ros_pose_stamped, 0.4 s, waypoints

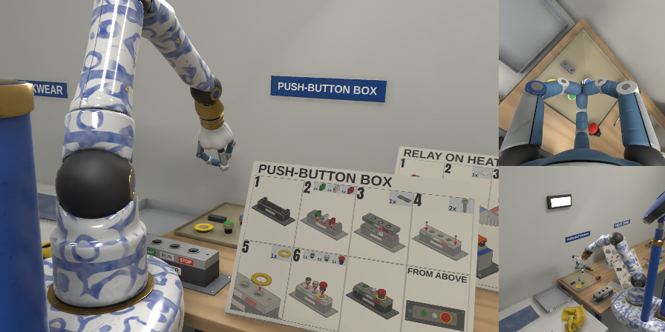R 636 7 183, 53 3 -85, 9 -100 2, 3, tips 0 -10 133, 8 5 133, -7 4 133. Base. Camera -505 -392 468, 94 26 -23, 27 -96 3
pose: {position: {x: 0.6356, y: 0.0068, z: 0.1831}, orientation: {x: -0.960, y: -0.049, z: -0.276, w: 0.001}}
gripper: {position: 0.0027}
thumb: {thumb_x: 0.0000, thumb_y: -0.0098, thumb_z: 0.1329}
index: {index_x: 0.0085, index_y: 0.0050, index_z: 0.1328}
middle: {middle_x: -0.0073, middle_y: 0.0042, middle_z: 0.1330}
base: {forward: 0.0000, left: 0.0000, turn_left: 0.000}

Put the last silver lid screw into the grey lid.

pose: {position: {x: 0.6203, y: -0.0081, z: 0.2246}, orientation: {x: -0.928, y: 0.008, z: -0.372, w: 0.003}}
gripper: {position: 0.0000}
thumb: {thumb_x: 0.0000, thumb_y: 0.0002, thumb_z: 0.1249}
index: {index_x: -0.0045, index_y: -0.0030, index_z: 0.1218}
middle: {middle_x: 0.0057, middle_y: -0.0038, middle_z: 0.1210}
base: {forward: -0.0001, left: 0.0001, turn_left: 0.000}
